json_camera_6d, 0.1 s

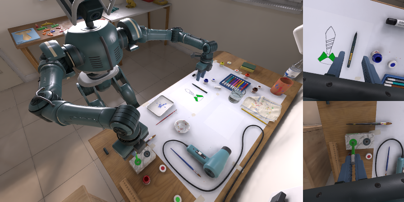R -60 182 501, 2 65 76, 63 -60 49, 8. L 324 -156 914, 1 67 75, 76 -49 43, 40. Base. Camera 674, 0 -66 -75
{"right": {"position": [-0.060, 0.182, 0.501], "rotation": [-0.778, -0.466, 0.422, 0.628, -0.602, 0.493], "gripper": 0.008}, "left": {"position": [0.324, -0.156, 0.914], "rotation": [-0.653, -0.561, 0.509, 0.757, -0.491, 0.431], "gripper": 0.040}, "base": [0.000, 0.000, 0.000]}

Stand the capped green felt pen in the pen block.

{"right": {"position": [-0.059, 0.185, 0.506], "rotation": [-0.778, -0.466, 0.421, 0.628, -0.602, 0.494], "gripper": 0.000}, "left": {"position": [0.324, -0.156, 0.914], "rotation": [-0.653, -0.561, 0.509, 0.757, -0.491, 0.431], "gripper": 0.040}, "base": [0.000, 0.000, 0.000]}
